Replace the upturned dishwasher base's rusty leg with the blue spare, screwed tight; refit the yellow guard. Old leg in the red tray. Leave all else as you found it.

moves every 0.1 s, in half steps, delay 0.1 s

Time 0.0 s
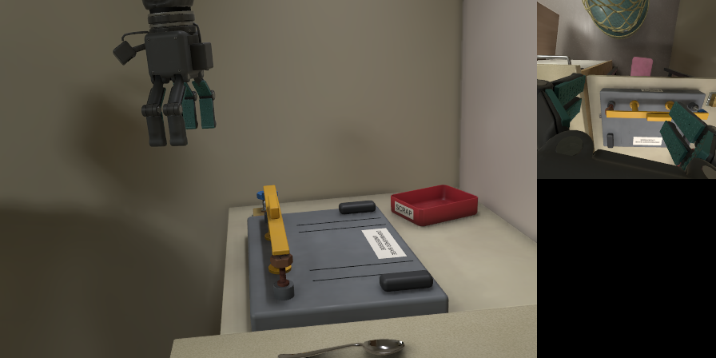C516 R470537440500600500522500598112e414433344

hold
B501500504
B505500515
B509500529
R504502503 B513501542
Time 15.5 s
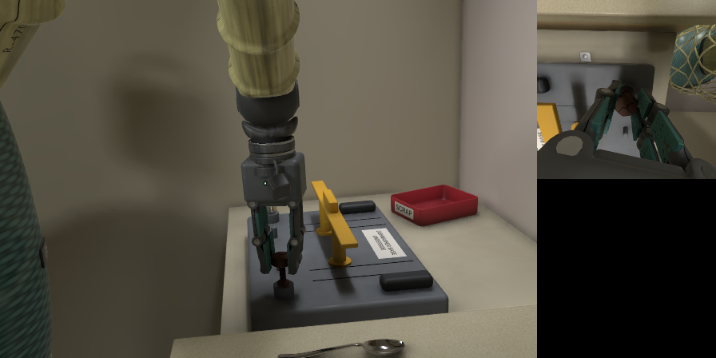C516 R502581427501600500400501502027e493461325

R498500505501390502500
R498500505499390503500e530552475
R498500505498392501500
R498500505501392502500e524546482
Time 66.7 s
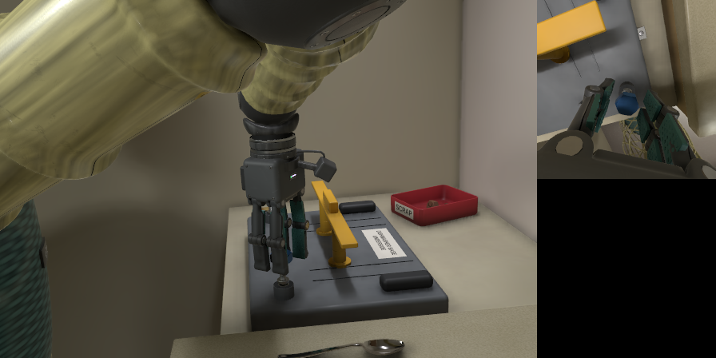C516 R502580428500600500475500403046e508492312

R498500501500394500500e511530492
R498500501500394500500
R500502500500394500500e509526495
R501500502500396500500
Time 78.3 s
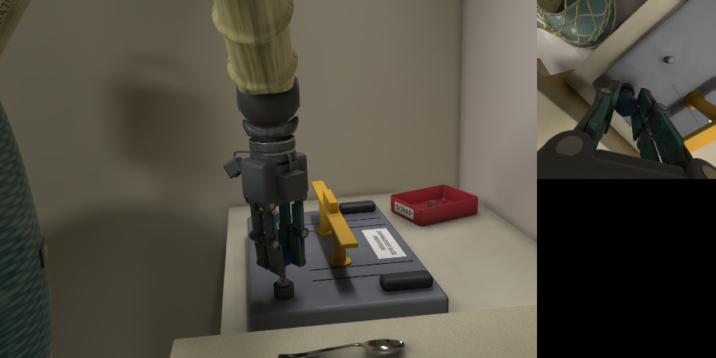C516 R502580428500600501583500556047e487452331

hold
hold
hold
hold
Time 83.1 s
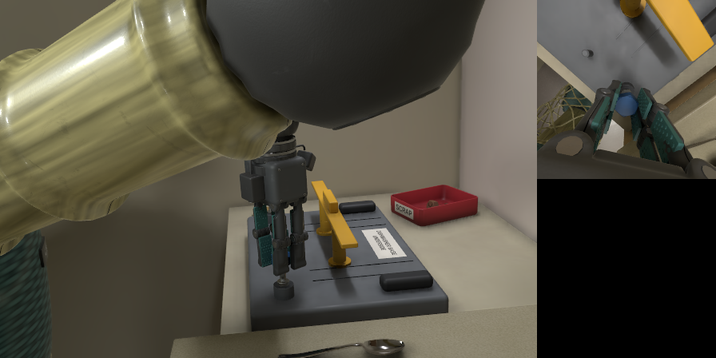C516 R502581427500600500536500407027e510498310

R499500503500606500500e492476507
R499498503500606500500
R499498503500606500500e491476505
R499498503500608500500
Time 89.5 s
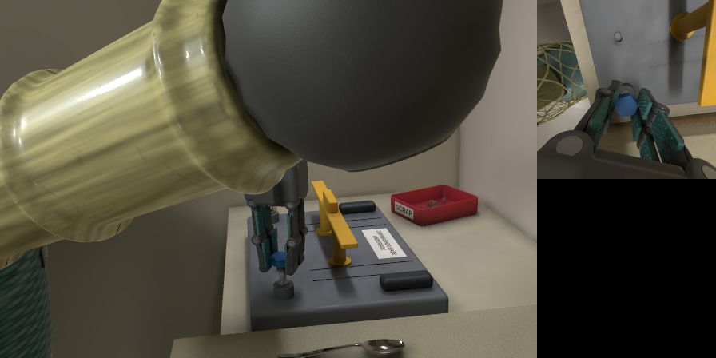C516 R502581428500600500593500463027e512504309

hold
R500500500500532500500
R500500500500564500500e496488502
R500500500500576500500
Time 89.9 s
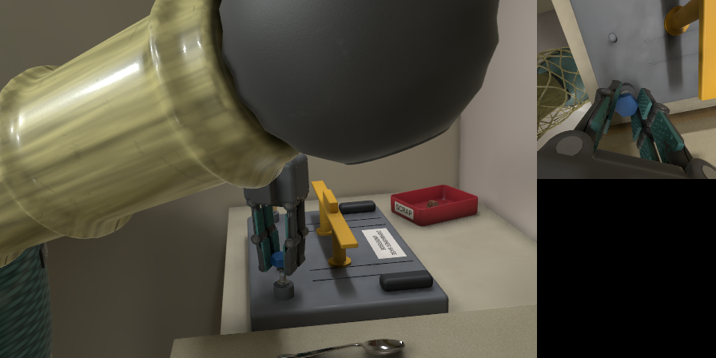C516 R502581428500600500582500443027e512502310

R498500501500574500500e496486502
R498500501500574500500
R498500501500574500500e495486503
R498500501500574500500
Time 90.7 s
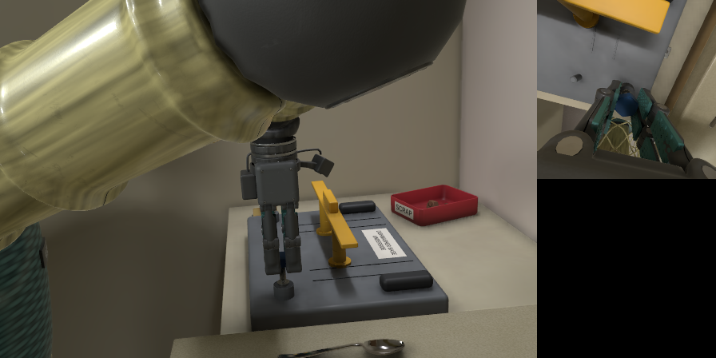C516 R502581427500600500497500400027e509496311

R499500503500524500500
R497500504500524500500e501498502
R497500504500528500500
R497500504500544500500
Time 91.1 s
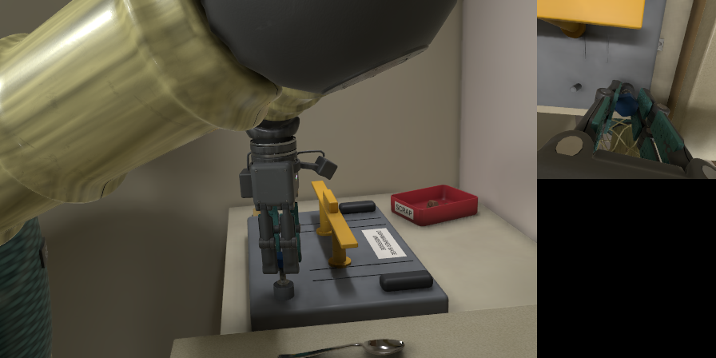C516 R502582427500600500475500403027e509495311

R497500504500564500500e496486502
R497500504500572500500
R497500504500574500500e494482506
R497500504500574500500
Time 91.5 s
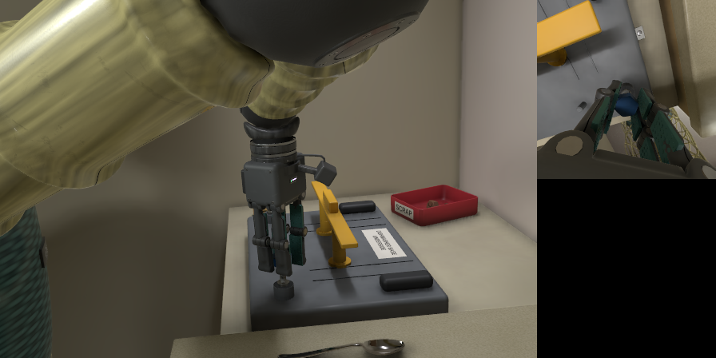C516 R502582427500600500435500424027e508491312

R497500504500572500500e494482506
R497498504500552500500
R497498504500534500500
R497498504500526500500
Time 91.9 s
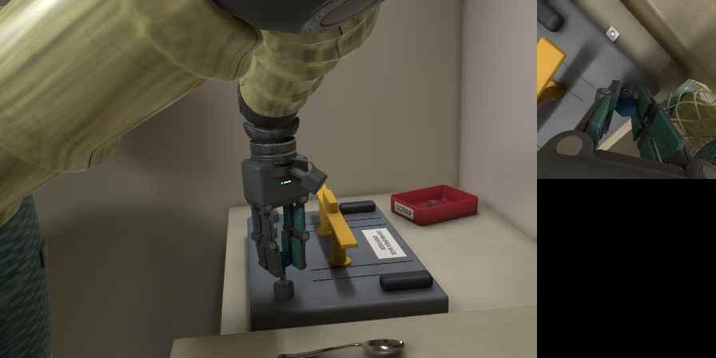C516 R502582427500600500410500457027e506488313

R498498505500524500500
R498498505500524500500e499496503
R498498505500528500500
R498498505500546500500
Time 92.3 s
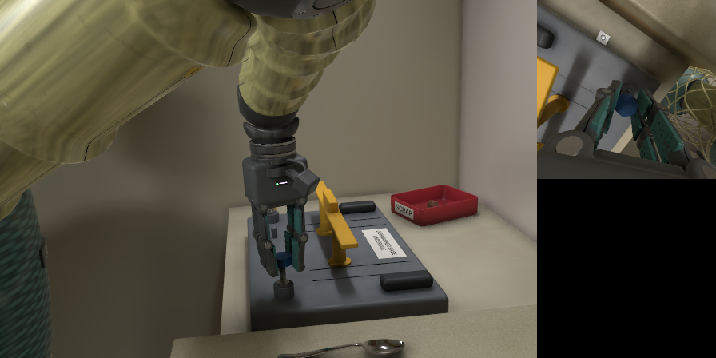C516 R502582427500600500403500476027e506486313

R498498505500562500500e495482507
R498498505500572500500
R498498505500574500500e491478509
R498498505500574500500
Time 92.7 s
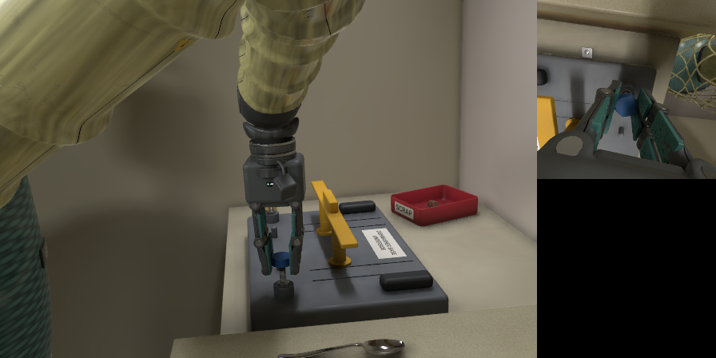C516 R501582427500600500403500526027e504482315

R499500503500494500500e500500500
Re507512496
hold
hold
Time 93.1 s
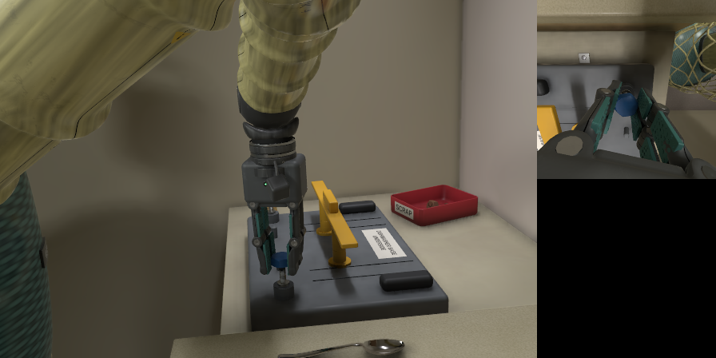C516 R501582427500600500403500524027e504482315

hold
R499500503500514500500
R500500504500528500500
R500500504500528500500
R500500504500522500500
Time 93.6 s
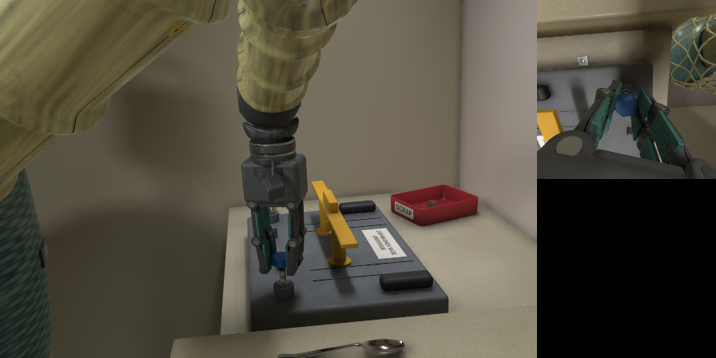C516 R501582427500600500407500538027e503480316

R500500504500516500500e500498504
R500500504500512500500
hold
hold
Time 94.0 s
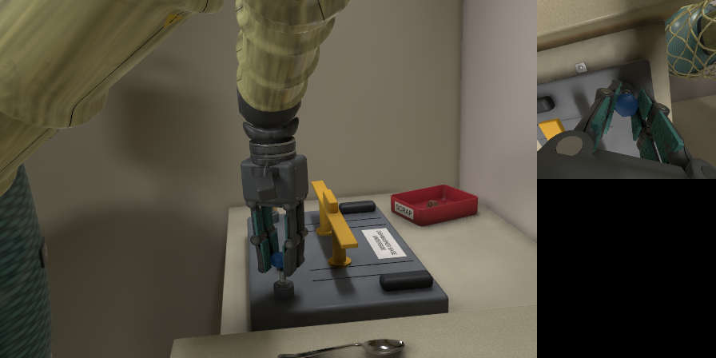C516 R501582427500600500411500546027e503479316

R500500504500506500500
R500500504500510500500
R500500504500508500500
hold
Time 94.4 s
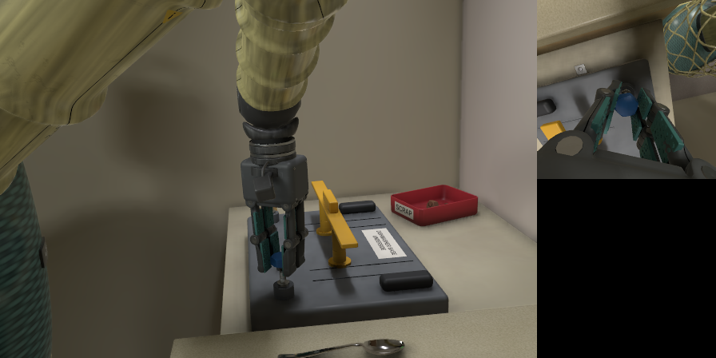C516 R501582427500600499413500549027e503479316

hold
R500500504500506500500
R500500504500510500500
hold
hold
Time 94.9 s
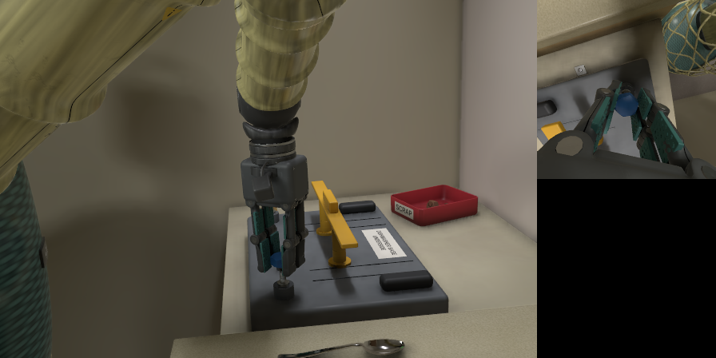C516 R501582427500600499413501550027e503479316

R499500503500502500500
R499500503500498500519
hold
hold
hold
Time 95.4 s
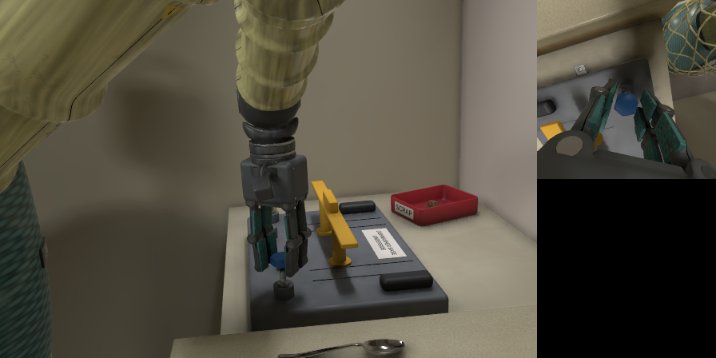C516 R501582428500600499413501549046e503478317

R500498500
R500490500
R501482502e496500493
R502468508500498500500e495496496
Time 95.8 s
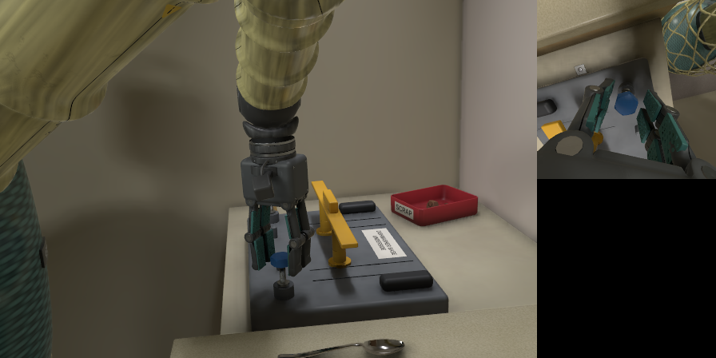C516 R502580428500600499413501549046e502478316

R506456515500494500514e493488504
R514448531500490500500e498482517
R523446547500484500500e505484534
R532454563500476500500e514488551
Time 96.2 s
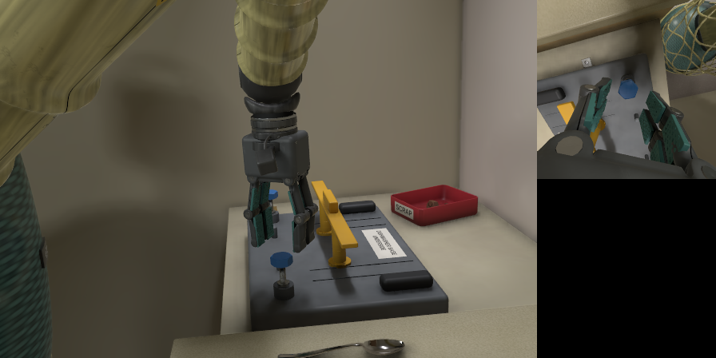C516 R505569434500600500409501542060e502475319

R539464577500468500500e522494566
R543472584500466500500e528502573
R544480585500466500500e529508575
R544488585500466500500e528510578
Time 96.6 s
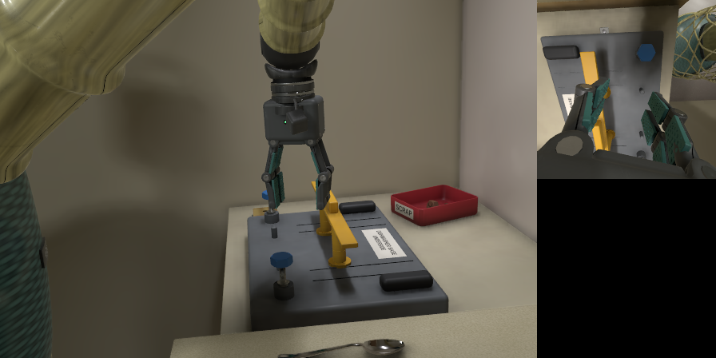C516 R513563449500600499403500522060e507475335

R543492584502468499500e527514574
R537494573502472499500
R530496559502476499500
R520498537502484499500
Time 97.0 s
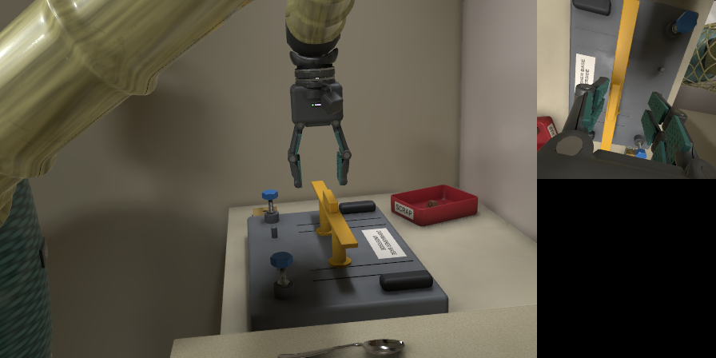C516 R521561465499600499400499499060e512478350

R511498521502492499500
R505498509
hold
hold
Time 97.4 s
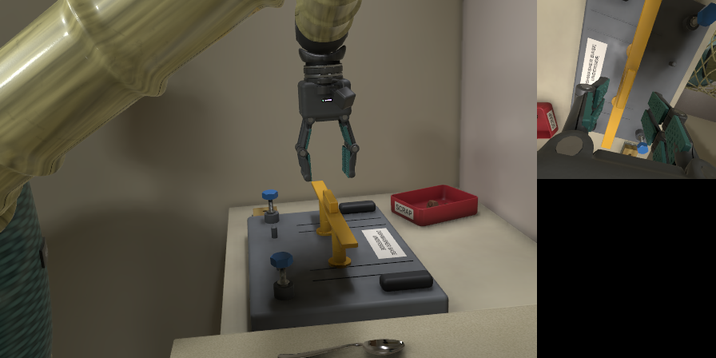C516 R524561470500600500400500494060e513478352

R500508500
R501518502500500500476
R501530502e509516504
R500538500e512520505
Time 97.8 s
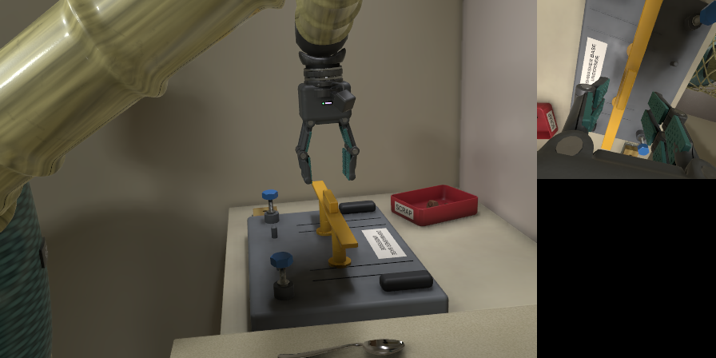C516 R524564470500600500400500494060e514480353

R500538500e511516503
R500532500e507512505
R498524501e506510503
R498516501
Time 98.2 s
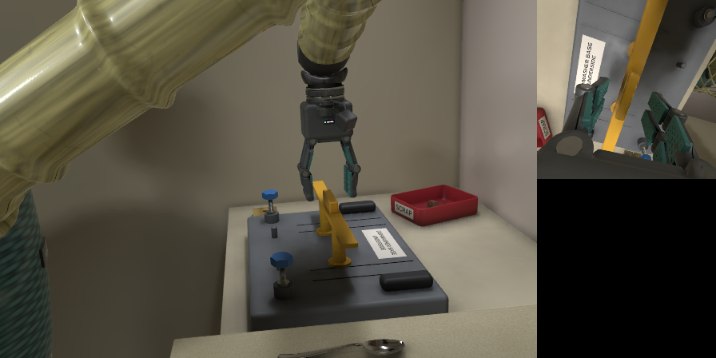C516 R524571470500600500400500494048e516483354

hold
R500502500
R500498500500500500464
hold
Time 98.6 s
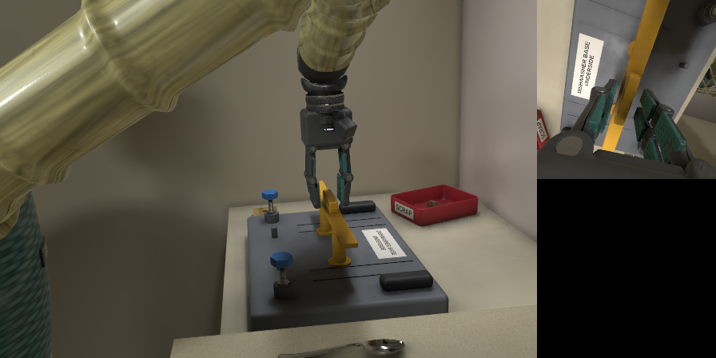C516 R524573470500600500400500494032e516483354

hold
hold
hold
hold
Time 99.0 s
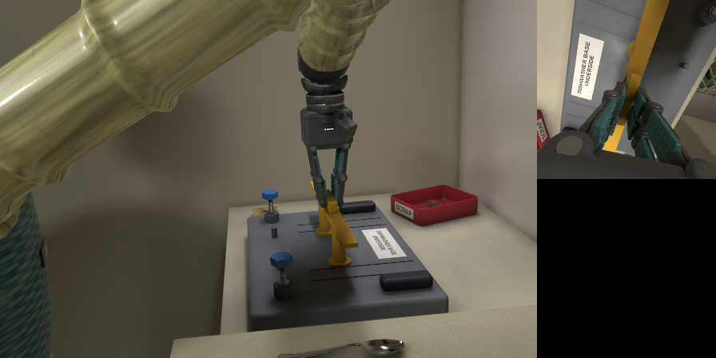C516 R524572470500600500400500494014e516483354

R498494501
R496486500
R481472499
R464464497
R443464495e484476491
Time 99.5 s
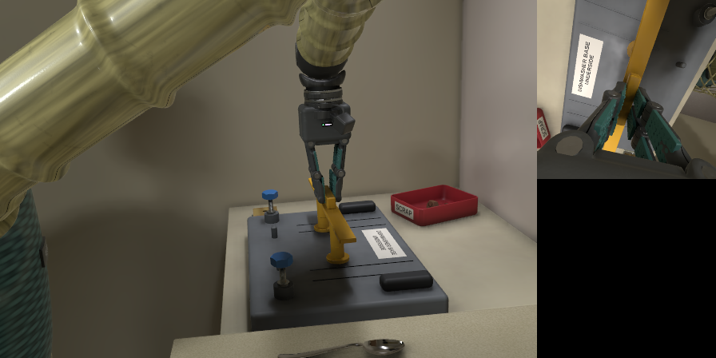C516 R520567469500600500400500494014e514480353

R424468494e484476491
R420482491e484476495
R425492493e487478500
R444500496e492488502
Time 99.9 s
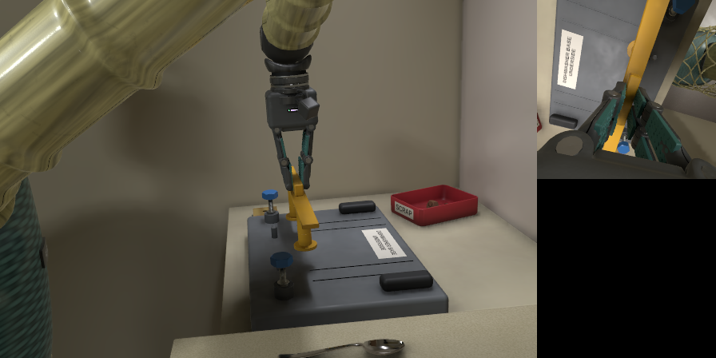C516 R506563468500600500400500494014e510474352

R467502498e496494502
R485502497
hold
R498500501
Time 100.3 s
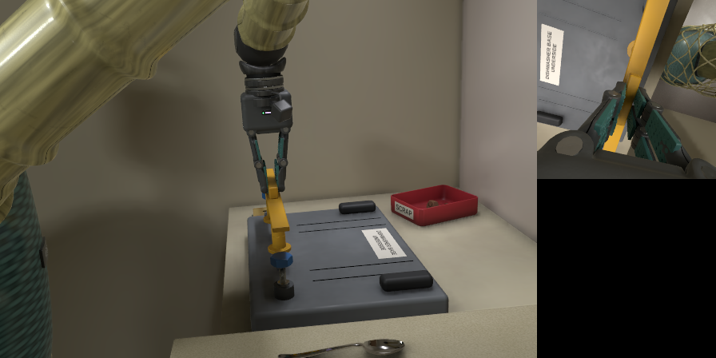C516 R499563467500600500400500494014e510473352

hold
hold
hold
R501502502
R499506503
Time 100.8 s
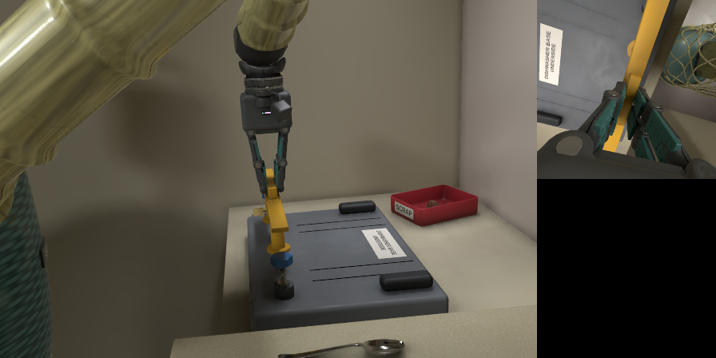C516 R499564467500600500400500494014e510474352

R499512503
R499516503
R500518500
R500520500
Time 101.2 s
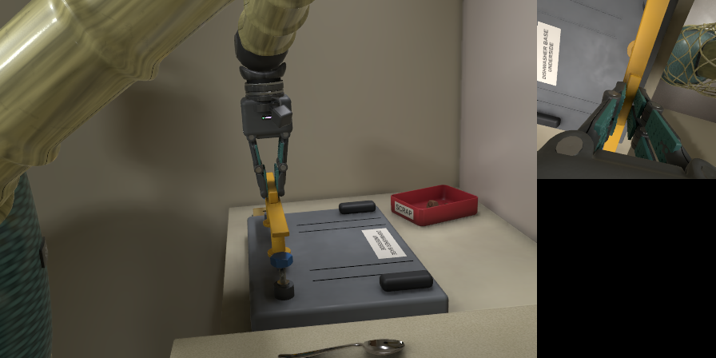C516 R499567468500600500400500494014e511474353

R500522500e507512505
R499528498e510514506
R500524500e508512507
R500516500e504506507
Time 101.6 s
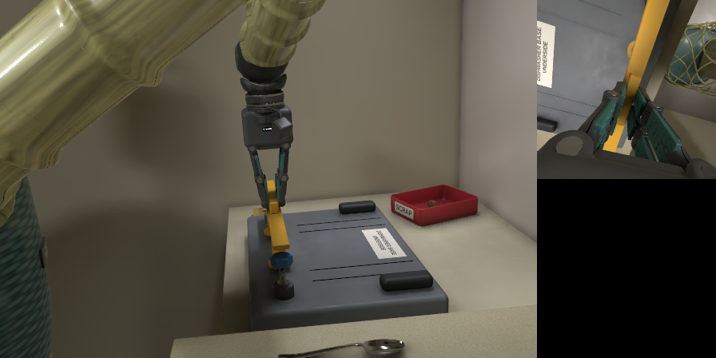C516 R499572468500600501400500494014e512477354

Re502504504
hold
hold
R499500498
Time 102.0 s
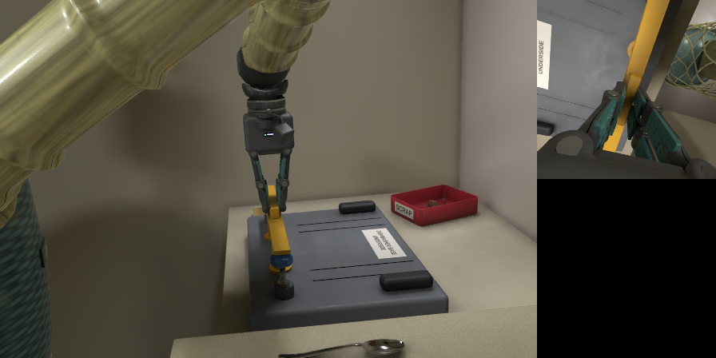C516 R499572468499600500400499494014e512477355

R500496500
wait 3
R500498500501500497532
hold
hold
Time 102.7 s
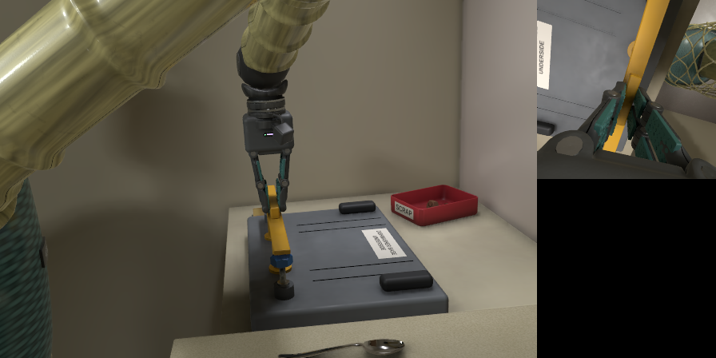C516 R500572468500600500400500494043e512476355

R500500500500498500500
R500500500500498500513
R498492501500500500500
R498482501
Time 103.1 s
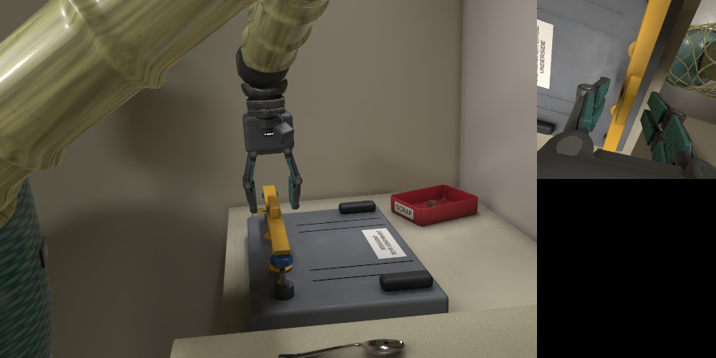C516 R500572468500600500400500493060e512476355

R498466501
R500450500e489486488
R500432500e487482484
R500424500e482476484
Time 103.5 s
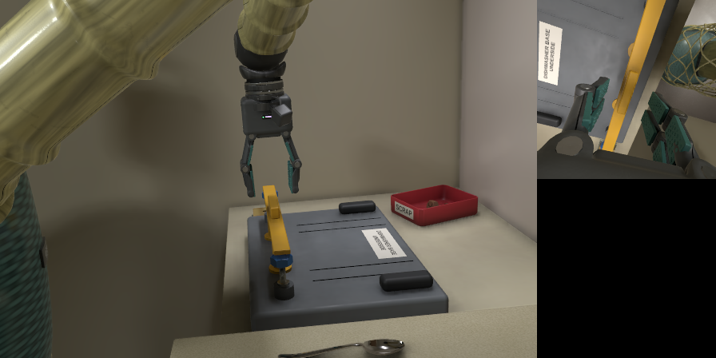C516 R500559468500600500400500494060e509473352

R498430501e483476489
R498442501e485482492
R500460500
R501476502
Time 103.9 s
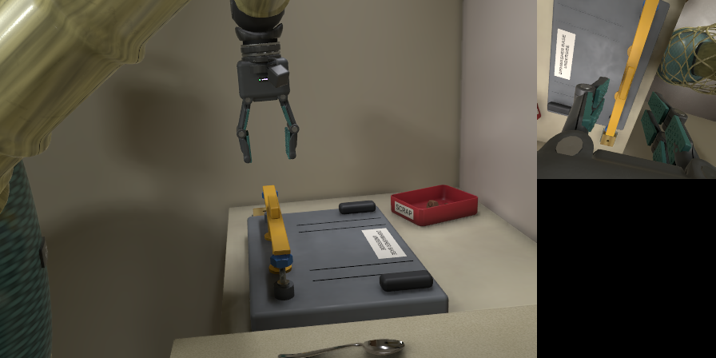C516 R499548468500600500400500494060e506468350

R499488503
R498496501
hold
hold
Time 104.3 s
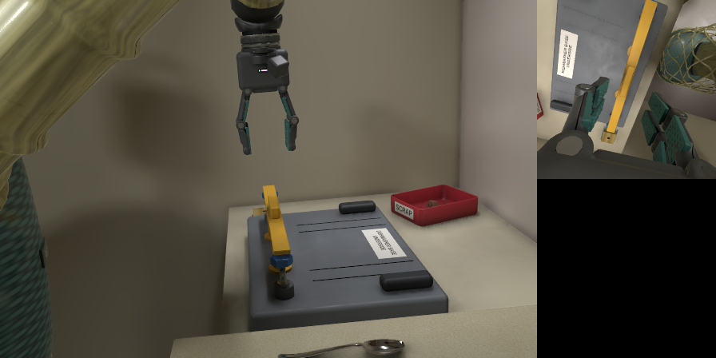C516 R499547468500600500400500494060e505468350

hold
hold
hold
hold
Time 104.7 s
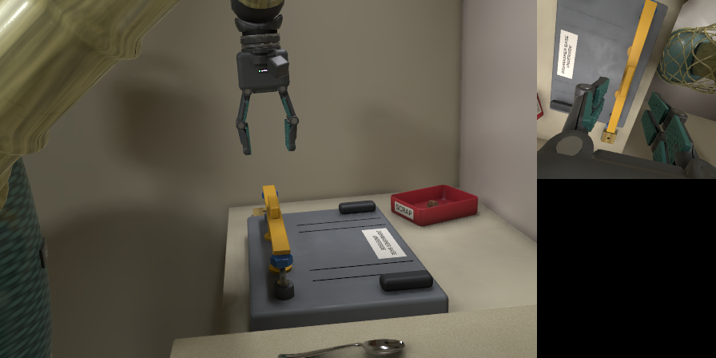C516 R499547468500600500400500494060e505468350

hold
hold
hold
hold
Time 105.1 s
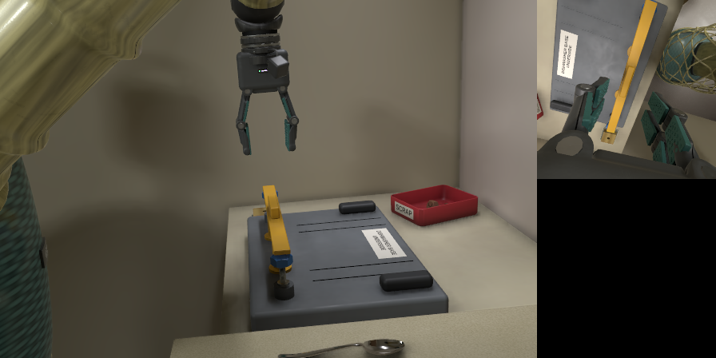C516 R499547468500600500400500494060e505468350

done
